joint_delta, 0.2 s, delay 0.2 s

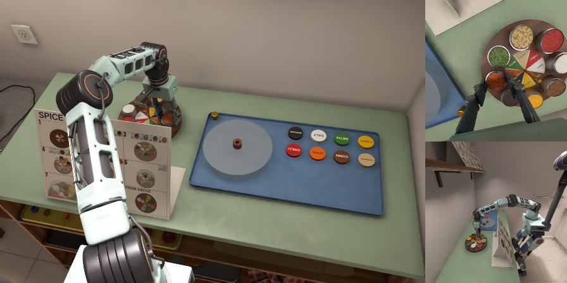R joints -33 69 -41 63 43 62 1, 653 144 57, 0 -1 -100, 15 99 -1, 49. Torso joints 395. Base. Camera -164 -257 1043, 59 18 -79, 22 -97 -6

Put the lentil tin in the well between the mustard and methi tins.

R503503501496500500500511 B500500500
